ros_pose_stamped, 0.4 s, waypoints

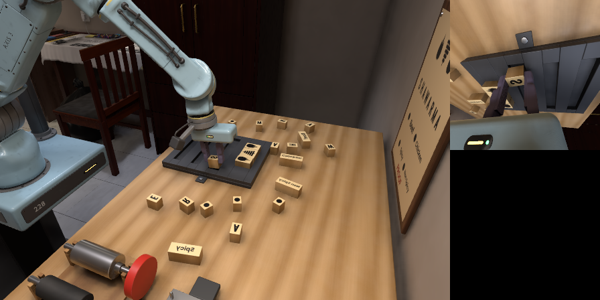R 578 160 45, 14 -1 -99, -99 2 -14, 27. Base. Camera 843 -388 449, -32 78 -54, 93 37 -1
pose: {position: {x: 0.5784, y: 0.1605, z: 0.0448}, orientation: {x: -0.697, y: 0.713, z: -0.051, w: 0.047}}
gripper: {position: 0.0269}
base: {forward: 0.0000, left: 0.0000, turn_left: 0.000}

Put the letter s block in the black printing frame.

pose: {position: {x: 0.5807, y: 0.1580, z: 0.0373}, orientation: {x: -0.702, y: 0.712, z: -0.012, w: 0.008}}
gripper: {position: 0.0190}
base: {forward: -0.0001, left: 0.0000, turn_left: 0.000}
